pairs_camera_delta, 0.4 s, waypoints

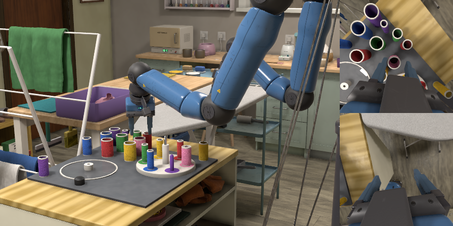R 182 -53 2087, -28 87 40, 51 -22 83, 94. L -100 59 1842, -2 83 56, 100 -4 9, 50. Base. Camera 604, -1 -97 -24

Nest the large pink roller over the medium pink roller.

R: position x=+1 y=+0 z=+0 | L: position x=-4 y=+2 z=+0 rotation rx=+0.1 ry=-0.2 rz=+0.2 | base forward=+0 left=+0 turn_left=+0.0
